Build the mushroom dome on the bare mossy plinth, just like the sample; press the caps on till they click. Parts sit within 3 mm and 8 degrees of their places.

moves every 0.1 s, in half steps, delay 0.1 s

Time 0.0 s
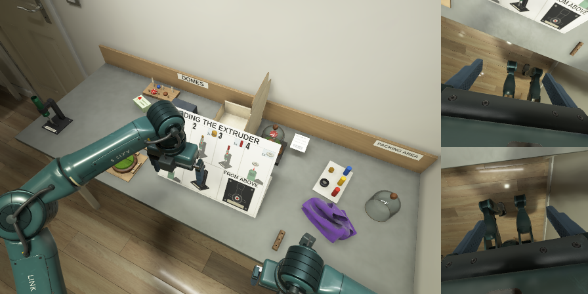C554 R531678278500600501594500466110e594635238 L470655344500600500594500467110e409614301

hold
B504501499
B513502496
B526503492
B539505488
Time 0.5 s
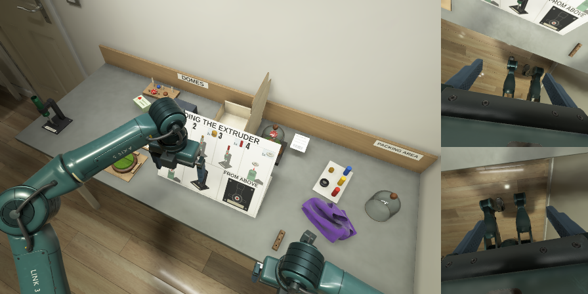C554 R532678281500600501594500465110e595635240 L471655347500600500594500466110e410614304

B549506485
B555507484
B559508483
B560508482
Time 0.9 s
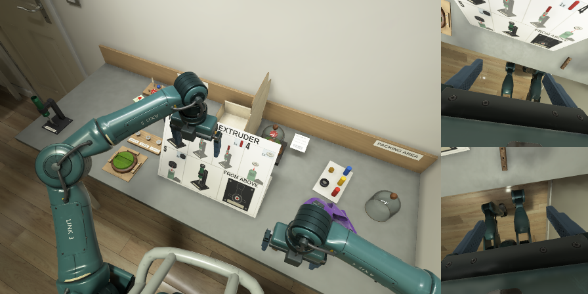C554 R541678300500600501592500461110e601635255 L483655369500600500592500462110e419614326

B558507482
B553506484
B545506486
B535505489
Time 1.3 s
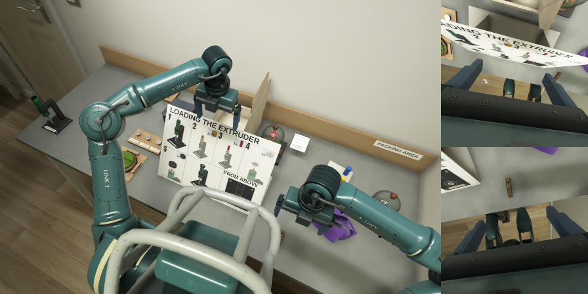C554 R550679319500600500590500457110e609635273 L495656391500600500590500457110e431614354

B523503493
B510501497
hold
hold
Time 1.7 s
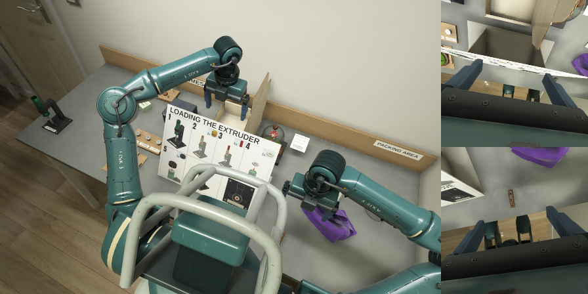C554 R555679328500600500589500454110e612635281 L502656401499600500589500455110e437614366

hold
hold
hold
hold
R514500507500500500460 L505502491500500500460
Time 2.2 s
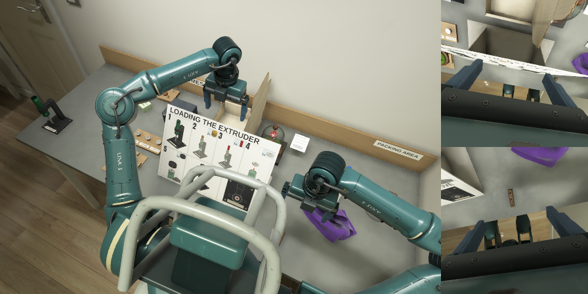C554 R555678328500600500589500454110e612635281 L502656401500600500589500455110e437614366

R533500517500500500460 L509502484500500500460
R549502526500500500460 L510502483500500500460
R562502531500500500460 L509502485500500500460
R576502538500500500460 L505502491500500500460
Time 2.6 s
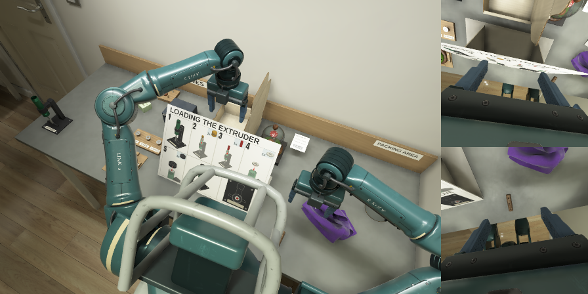C554 R561679331500600501589500455087e614637279 L503656398500600500589500455088e437614366

R584502544500500500460e508514488 L503500497500500500460
R582502543e506510493 L500500500500500500466
R574500539500500500500e503508501
R563502533
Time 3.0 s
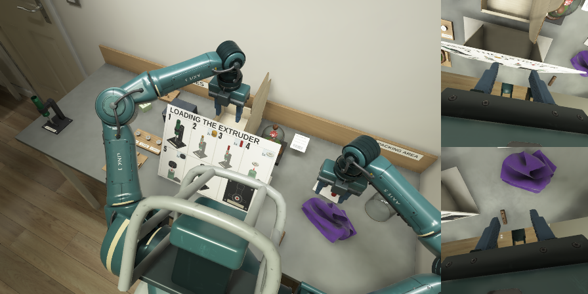C554 R579679340500600500589500455051e616641277 L504656397500600500589500455052e437613366

R552502528
R539500521
R525500514
R512500508
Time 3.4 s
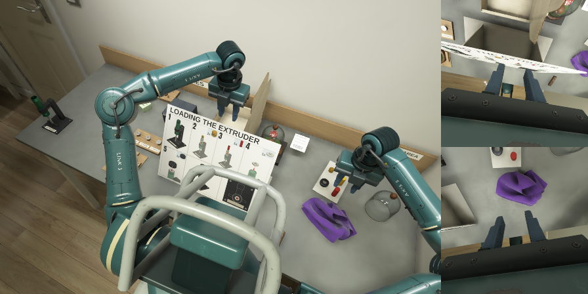C554 R591679346500600500589500454038e616643278 L504656397500600500589500455036e437613366

hold
R500500500
hold
R502500499 L501500497
R516498502 L509504485
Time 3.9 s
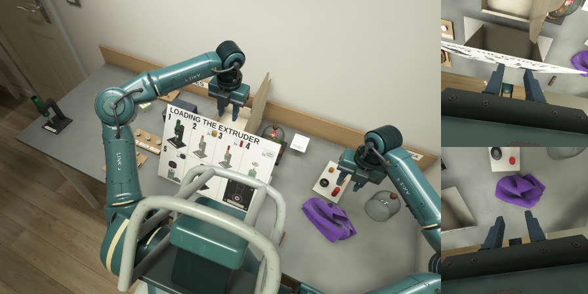C554 R592679347500600500589500455038e616643279 L504656397500600500589500455036e437613366

R532494504501504502500 L520508470
R551492503501508502500 L530516451500502500500
R567490505500510500500 L538524435e513488490
R583492508500514500500 L545532424500502500500e522486489
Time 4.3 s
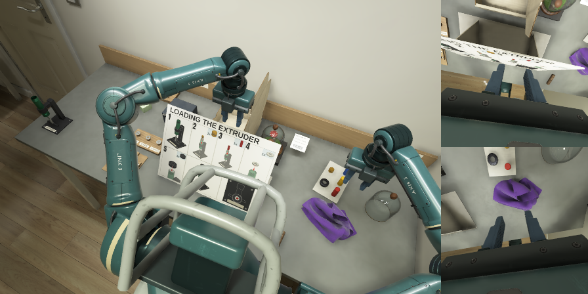C554 R599678348500600500588500452038e616643278 L508658391500600500589500455036e438613365

R592494508500516500500 L551536417500502500500e530488490
R596500509500518500500 L553542416500504500500e535492490
R597506511500520500500 L551546417e541492490
R595516511502518499500 L549548418497502499500e546494490
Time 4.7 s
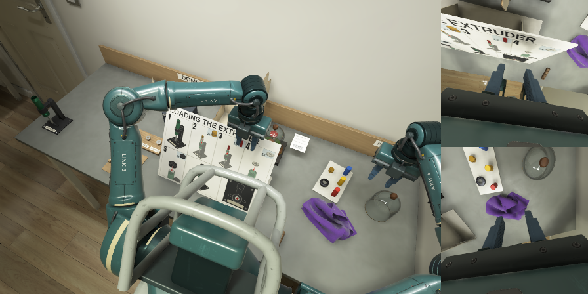C554 R619677350499600500581501442038e616644278 L519666373499600501588501453036e444610363

R591526511501518497500 L549550418497504499500e550496491
R579540509499516498500 L548554420e556500488
R561550508500514500500 L547556423500504500500e561502484
R541554505502512499500 L547558423e564504483
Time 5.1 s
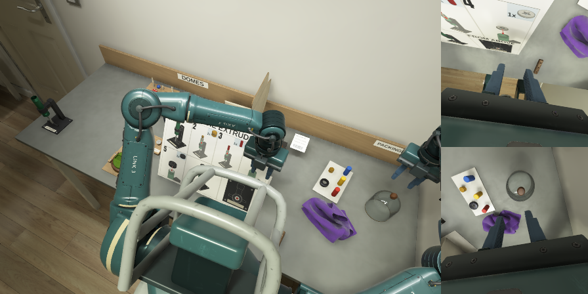C554 R639682352499600500573500431038e615646283 L530678355500600500587500451036e456609360

R520550503501508497500 L547560425499502498500e568508481
R507540501 L544564428499504498500e569512479
R501528502 L541568432
R501516502 L537570438
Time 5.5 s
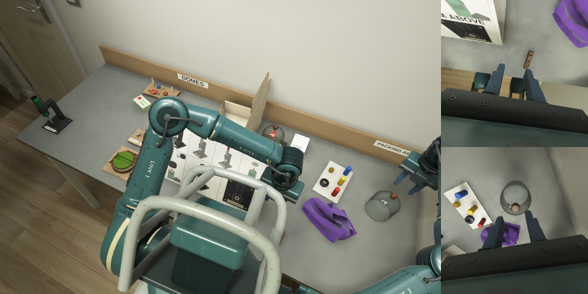C554 R645693352500600500568500427038e616650284 L540691338500600500586500449036e471611355

L532568446499502498500
L524564462
L514556477500502500500
L506544489e524514490
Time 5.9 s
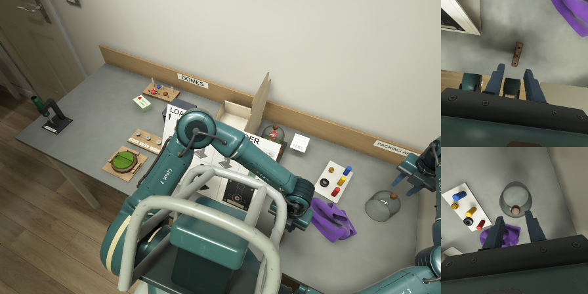C554 R645695353500600500568500427038e616651284 L547706326500600500585500447036e485616351

L503532497
L500516500
hold
hold
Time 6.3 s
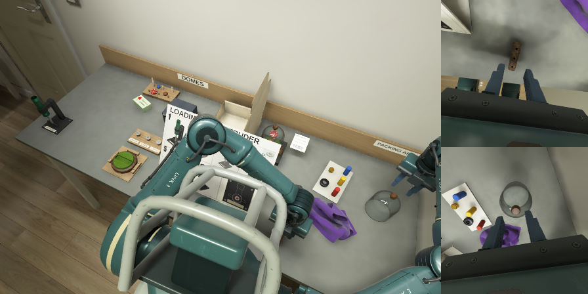C554 R645695353500600500568500427038e616651284 L548714324500600500585500447036e489619350

hold
hold
R500516496 L500514500
R500534494 L500532500
R500548496 L500550500e516532513
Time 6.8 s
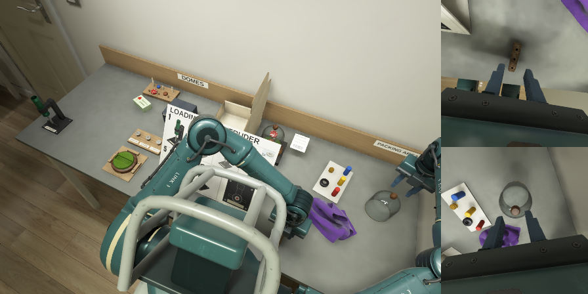C554 R645697352500600500568500427038e616651283 L548716325500600500585500447036e490620350

R499550498 L500560500e519550525
R500542500 L500558500e516554528
R500528500 L500550500e512548523
R500514500 L500538500e509536516
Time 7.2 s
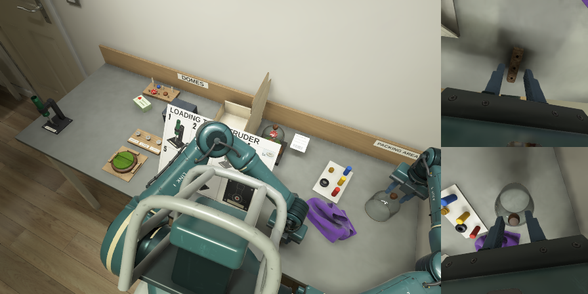C554 R645707352500600500569500427038e617656281 L548728324500600500585500447036e493629354

R500504500 L500524500e504524511
L500512500e502512506
Le499504503
hold
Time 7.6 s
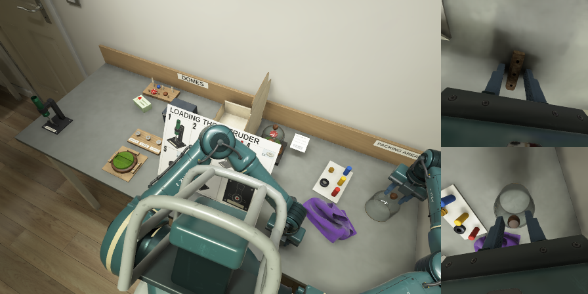C554 R645708352500600500569500427038e618656281 L548733324500600500585500447036e495635357

hold
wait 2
R500500500500500500462 L500500500500500500464
hold
hold
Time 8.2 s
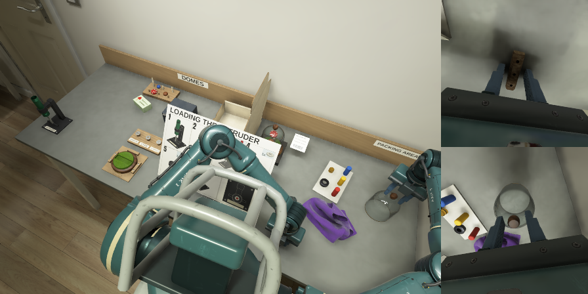C554 R645708352500600500569500427036e618656281 L548733324500600500585500447035e495635357

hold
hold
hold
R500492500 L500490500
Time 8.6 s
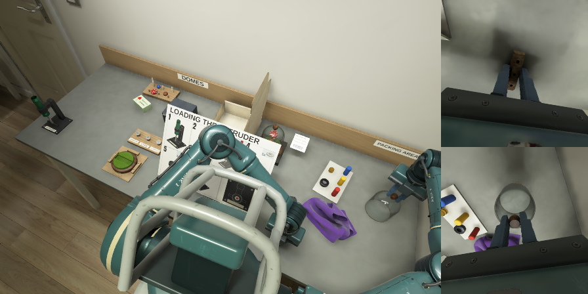C554 R644708352500600500569500427020e618656281 L548733324500600500585500447020e495635357

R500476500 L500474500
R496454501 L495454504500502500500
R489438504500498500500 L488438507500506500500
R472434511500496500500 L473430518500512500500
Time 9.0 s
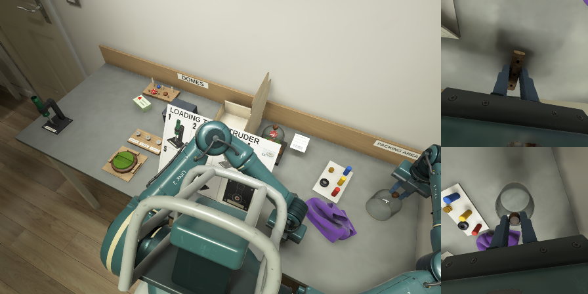C554 R644701352500600500569500427021e617654282 L547725325500600500584500446020e493632357

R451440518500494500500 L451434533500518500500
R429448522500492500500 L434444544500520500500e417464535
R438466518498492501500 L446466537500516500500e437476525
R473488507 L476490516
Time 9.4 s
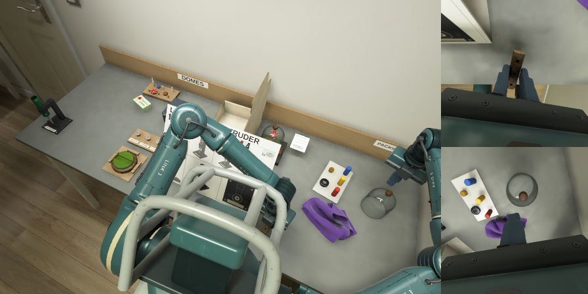C554 R632689356500600501572500431000e616649283 L536712332501600500576499435020e478624363

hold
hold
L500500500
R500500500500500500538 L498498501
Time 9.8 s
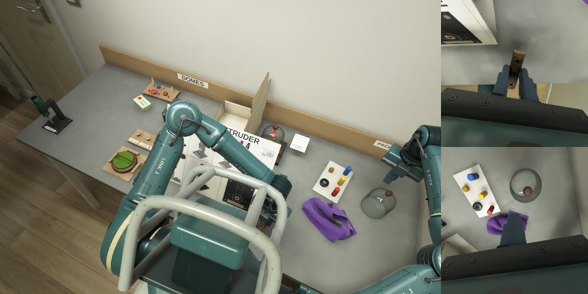C554 R631688356500600500573500431000e615648284 L534712333500600500575500434020e475623365

R512508497 L490494506500502500500
R525516497500502500500 L478488515500504500500
R535528495 L463480526500508500500
R543538494500502500500 L450474535500512500500
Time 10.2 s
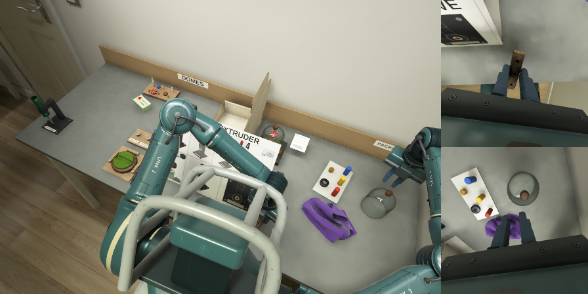C554 R633690356500600500572500431018e615649284 L532710335500600500574500433020e471623366

R538548493500504500500 L435472543500518500500
R527556498 L427472549501520502500e407494520
R514554498 L422476553501522502500e402498514
R506548500 L422484553501522502500e399508512
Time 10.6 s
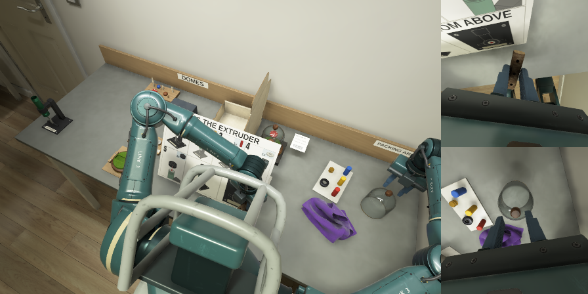C554 R641702355500600500571500430038e616653285 L516703346501600500564500423020e453621371

R500536500 L425490550501520502500e405518510
R498524501 L432494545501518502500e413520505
R500512500502502499500 L442496538501514502500e428518499
L453498532500512500500e440516496
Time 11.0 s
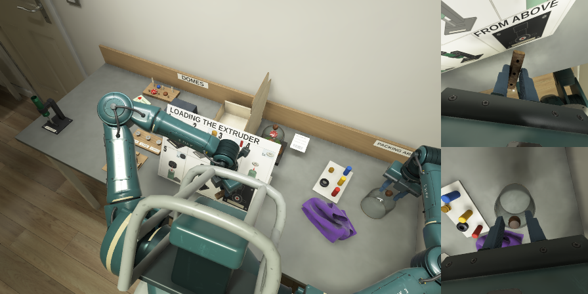C554 R642709355500600500571500430038e617657284 L500701356500600500552500414020e432625373

R500500500500500500500 L464498523500508500500
L474500517
L487500510
L497500503501500502500
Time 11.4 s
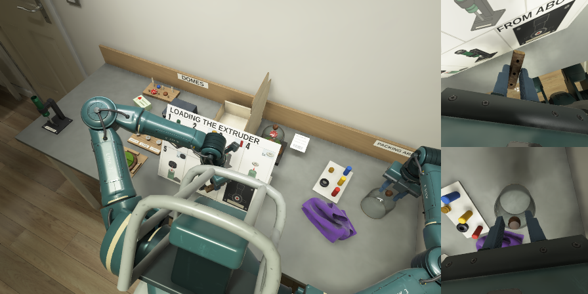C554 R642709355500600500571500429038e617657284 L493701361500600500547500412020e421628372

hold
hold
R500500500500500500462
hold
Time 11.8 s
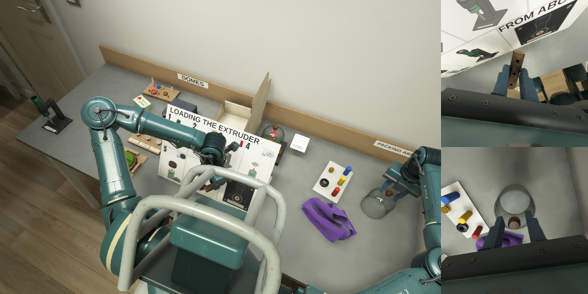C554 R642709355500600500571500429038e617657284 L493701361500600500547500412020e421628372

hold
hold
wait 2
R500498500
R500486500
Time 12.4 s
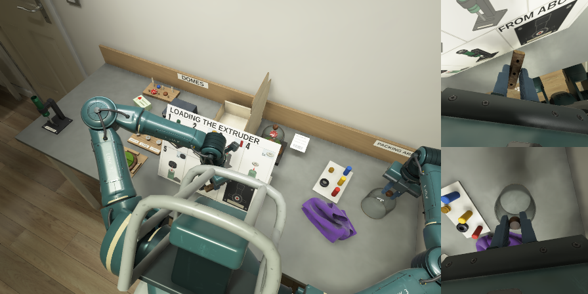C554 R642709355500600500571500429020e617657284 L493701361500600500547500412020e421628372

R498468501
R494446502500498500500
R489432504
R470430510500496500500
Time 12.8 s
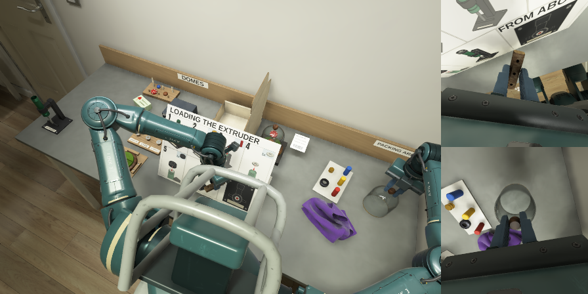C554 R641702355500600500571500430020e616654284 L493701361500600500547500412020e421628372

R448436516500494500500
R427446521500492500500
R411458519500490500500
R405468510500490500500
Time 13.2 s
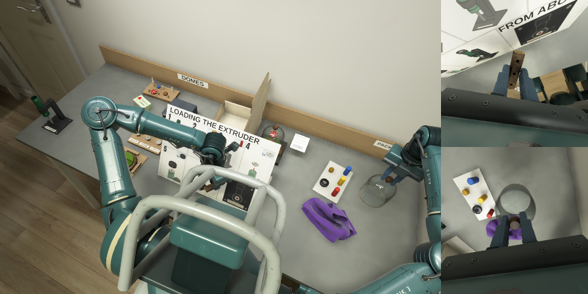C554 R630689358500600500574500433020e614648286 L493701361500600500547500412020e421628372

R400476499498490501500
R400482486498490501500e501488487
R402490475500490500500e504488483
R405496463500490500500e506492478
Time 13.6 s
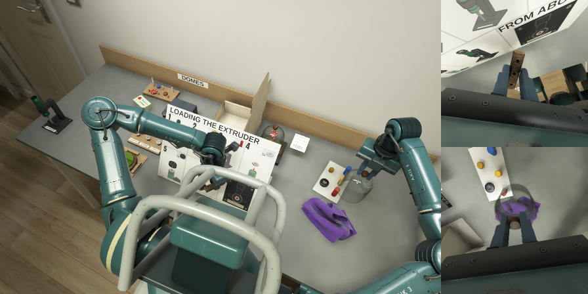C554 R608683358500600500579500439020e614646285 L493701361500600500547500412020e421628372

R409500455500490500500
R411502450498490501500
R412506447499490503500
R413510444501490502500
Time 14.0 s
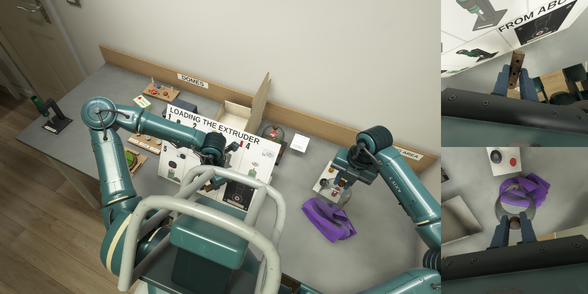C554 R588683349501600500584499445020e615644281 L493701361500600500547500412020e421628372

R413512444500492500500
R416514452498492501500
R422516460498492501500e493490514
R433516467498494501500e491488516
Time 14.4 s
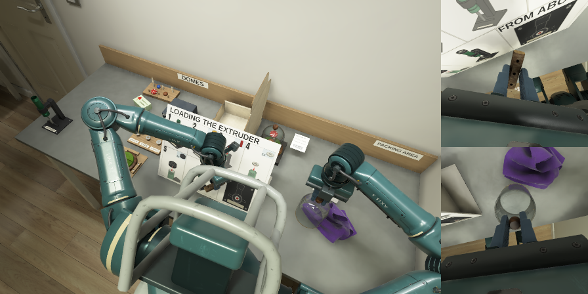C554 R568686337501600501587500451020e616644280 L493701361500600500547500412020e421628372

R445514475500496500500
R457510485
R470508490499498503500
R485504495
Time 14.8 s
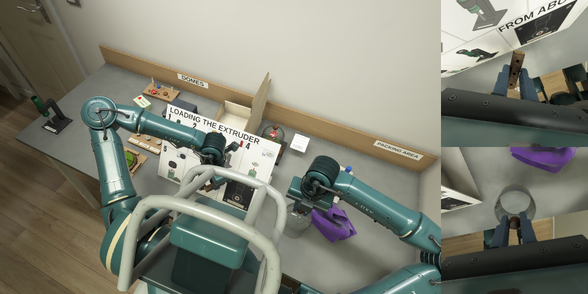C554 R556689331501600500589500454020e614642284 L493701361500600500547500412020e421628372

hold
hold
hold
B500501499
B499503498
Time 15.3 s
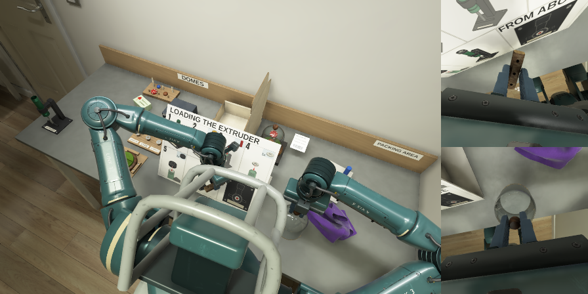C554 R554689331499600500589500455020e613643285 L493701361500600500547500412020e421628372

B497505496
B496506495
B495508493
B495511492
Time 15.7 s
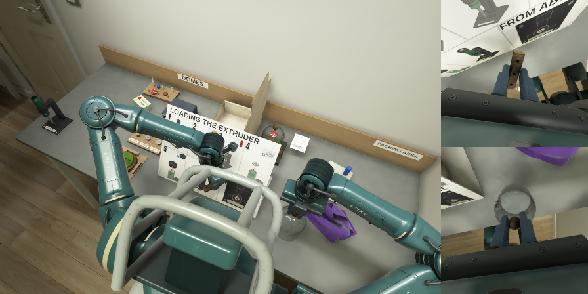C554 R552689330499600500588500453020e611643284 L492701361500600500546500411020e420628373

B494513490
B493514489
B491516487
B490518486
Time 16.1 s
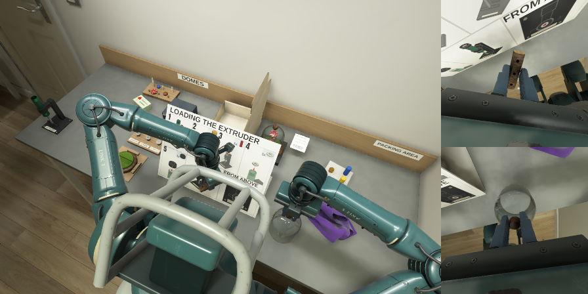C554 R547689328499600500587500451020e606643280 L488701361500600500543500410020e417628375

B490520485
B489522483
B488524482
B488525481
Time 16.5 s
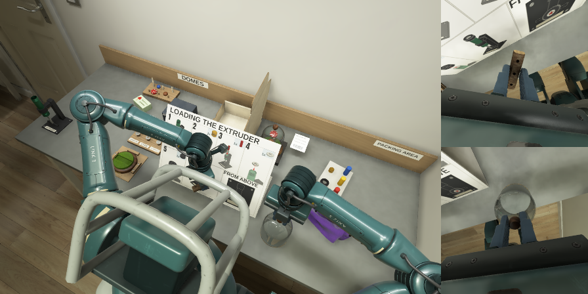C554 R540690325499600500584500446020e596643275 L482701361500600500539500408020e412628378

B487526480
B486528478
B485529477
B485531476
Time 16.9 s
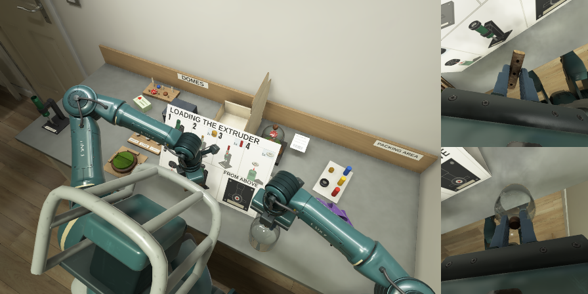C554 R530689321499600500581500441020e583643268 L474701361500600500533500406020e406628383

B484532475
B483533474
B483534474
B483536473
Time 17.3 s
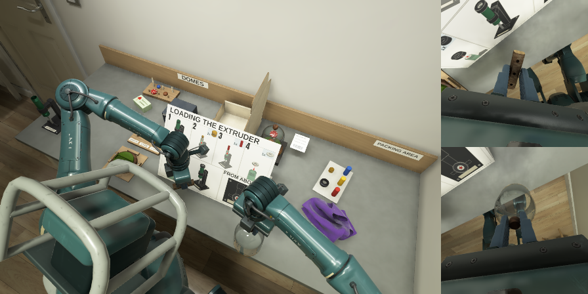C554 R517689318499600500576500435020e567643261 L465701362500600500525500403020e399628389

B482537472
B481537471
B481537471
B481538470
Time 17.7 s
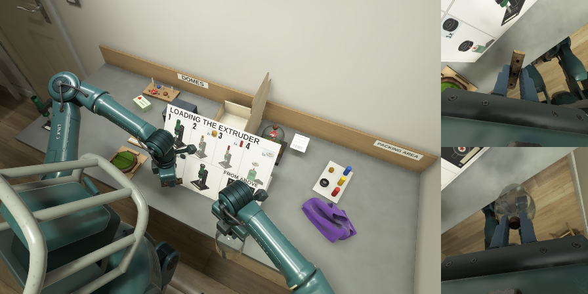C554 R503689316499600500570500428020e547643255 L455701364500600500517500401020e392628397

B481539470
B481540470
B481540469
B480540469
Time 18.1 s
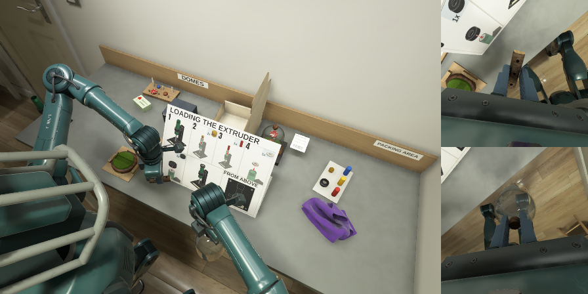C554 R488689315499600500563500422020e526643250 L445701368500600500507500400020e385628406

B480540469
B480541469
B480541469
B480540469
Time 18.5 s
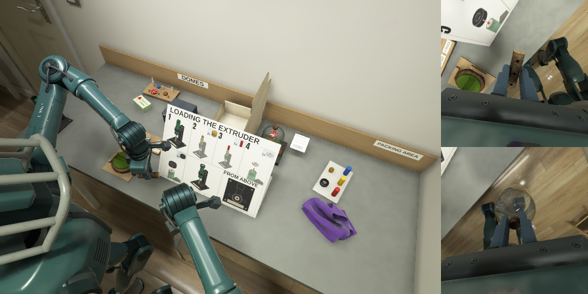C554 R472689315499600500555500416020e504643247 L434701372500600500498500400020e378628416

B481539469
B481539469
B481539470
B481539471
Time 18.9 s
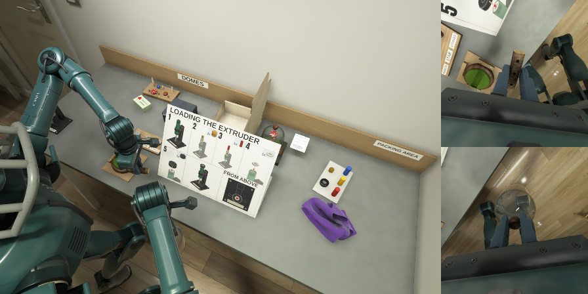C554 R457689317499600500547500411020e482643246 L425701377500600500488500401020e373628427

B481538471
B482537471
B482536472
B483535473
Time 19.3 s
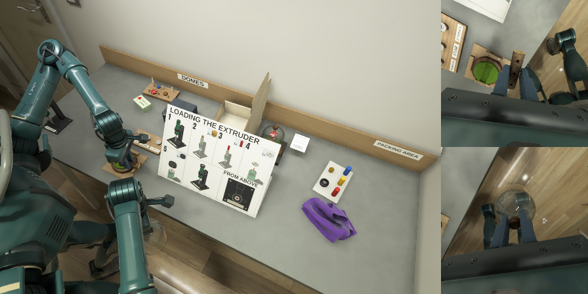C554 R442689320499600500538500408020e461643247 L416701383500600500479500402020e369628437

B483534474
B483533474
B484532475
B485531476
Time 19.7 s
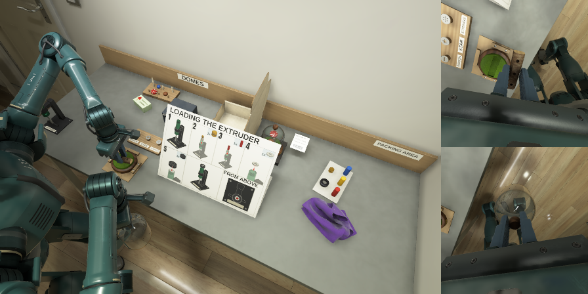C554 R430689324500600500531500405020e442643250 L408701389500600500471500404020e366628447

B486529478
B486527479
B487526480
B487525481
